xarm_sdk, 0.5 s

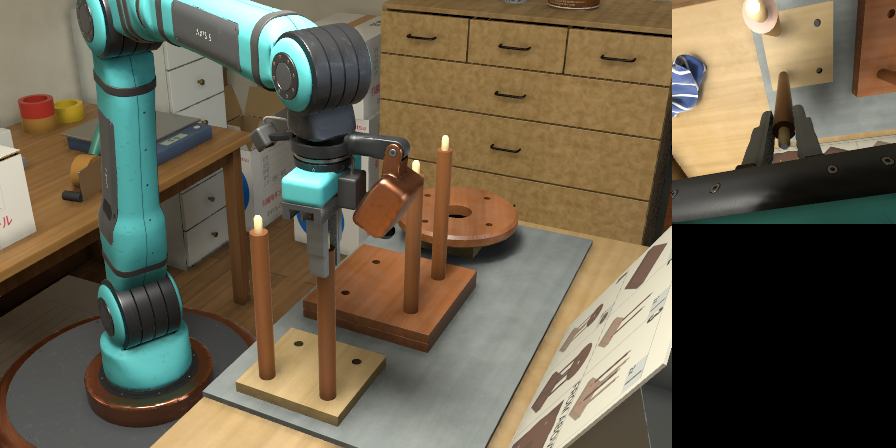R 690 -183 219, 0 0 -100, -25 97 0, 21. Camera 1195 -793 659, -56 70 -45, 78 62 -1
arm.set_servo_cartesian([690.4, -183.1, 219.5, 179.8, 0.0, -165.7])
arm.set_gripper_position(163)

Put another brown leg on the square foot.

arm.set_servo_cartesian([690.0, -182.3, 249.0, 179.8, -0.2, -161.2])
arm.set_gripper_position(3)
